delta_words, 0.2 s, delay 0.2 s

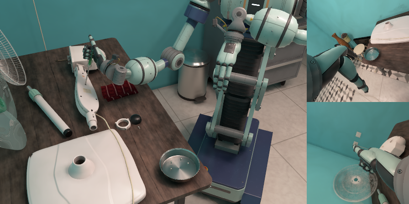R -331 719 1221, -95 -30 -2, -4 7 100, 0, tips 67 94 80, 22 47 68, 5 46 67, -12 44 66. L 241 684 959, 0 100 0, 37 0 93, 96, tips 15 12 123, 21 -106 124, 4 -106 125, -13 -107 122. Camera 982, 0 64 77, 100 0 0

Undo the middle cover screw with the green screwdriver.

R right 22 down 11 near 40 tipaway 14 ccw 44 tipleft 4t497501500i500500494m500501494r500500495 L left 1 tipaway 0
